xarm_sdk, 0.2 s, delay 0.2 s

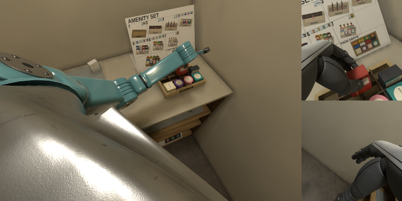R 138 -320 732, 0 0 -100, 88 -48 0, 96, tips 15 -12 123, 21 106 124, 4 106 125. L 607 256 975, 35 -19 -92, -45 -89 1, 21, tips 16 -28 124, 24 -64 126, 6 -65 125. Base. Head 40 58. Camera 86 44 1469, 40 34 -85, 65 -76 0
right.set_servo_cartesian([138.0, -320.4, 731.5, -179.8, 0.2, 61.4])
right.set_gripper_position(850)
right.move_thumb(15.0, -12.0, 123.1)
right.move_index(21.2, 105.6, 124.2)
right.move_middle(4.1, 106.3, 125.3)
left.set_servo_cartesian([607.2, 256.4, 974.7, 179.5, -23.7, -26.7])
left.set_gripper_position(189)
left.move_thumb(15.9, -28.1, 124.4)
left.move_index(23.7, -64.4, 125.6)
left.move_middle(6.5, -64.5, 125.3)
base.move(0.0, 0.0, 0.0)
head.move(40.2, 58.2)

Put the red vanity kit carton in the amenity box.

right.set_servo_cartesian([138.3, -320.3, 731.7, -179.8, 0.2, 61.4])
left.set_servo_cartesian([620.9, 245.5, 961.6, 179.4, -24.1, -26.9])
left.set_gripper_position(57)
left.move_thumb(16.6, -45.2, 119.4)
left.move_index(22.6, -53.9, 122.6)
left.move_middle(5.8, -56.2, 122.3)
base.move(0.0, -0.1, 0.0)
head.move(40.1, 58.2)
